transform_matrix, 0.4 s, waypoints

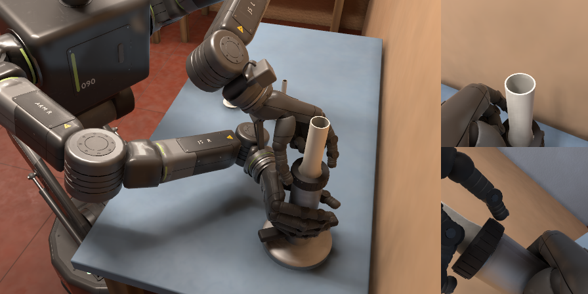R 707 36 112, 96 26 0, 26 -96 0, 13, tips 13 17 123, 20 49 125, 4 41 122, -12 47 122, -28 58 109. L 659 39 188, 52 -19 -84, -34 -94 0, 44, tips 15 -6 124, 15 -87 125, 6 -43 74, -10 -40 66, -21 -39 60. Base. Camera 885 -382 663, -52 51 -68, 71 71 -1
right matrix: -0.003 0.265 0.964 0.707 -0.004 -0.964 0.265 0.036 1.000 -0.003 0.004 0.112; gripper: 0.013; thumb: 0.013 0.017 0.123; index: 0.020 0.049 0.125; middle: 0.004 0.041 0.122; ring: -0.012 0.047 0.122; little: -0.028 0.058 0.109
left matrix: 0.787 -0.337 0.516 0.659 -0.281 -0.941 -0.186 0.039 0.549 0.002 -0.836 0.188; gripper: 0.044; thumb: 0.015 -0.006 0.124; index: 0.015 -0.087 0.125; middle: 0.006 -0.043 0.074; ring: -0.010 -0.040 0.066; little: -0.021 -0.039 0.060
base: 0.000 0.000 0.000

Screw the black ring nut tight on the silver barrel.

right matrix: 0.003 0.269 0.963 0.706 -0.003 -0.963 0.269 0.038 1.000 -0.004 -0.002 0.112; gripper: 0.000; thumb: 0.015 0.027 0.123; index: 0.019 0.033 0.118
left matrix: 0.778 -0.370 0.508 0.659 -0.309 -0.929 -0.204 0.038 0.547 0.002 -0.837 0.188; gripper: 0.022; thumb: 0.015 -0.016 0.124; index: 0.015 -0.078 0.125; middle: 0.006 -0.043 0.072; ring: -0.010 -0.040 0.064; little: -0.021 -0.039 0.058
